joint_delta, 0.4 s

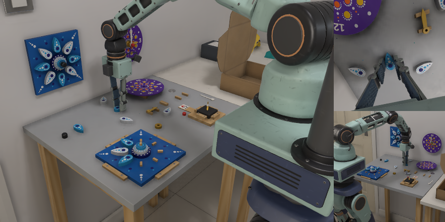R joints 18 75 30 59 -36 54 -78, 667 -50 24, 0 -1 -100, -100 -1 0, 25. Torso joints 429. Camera -173 578 562, 60 -64 -48, -72 -70 2

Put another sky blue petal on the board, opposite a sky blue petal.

R503487502511502502502492
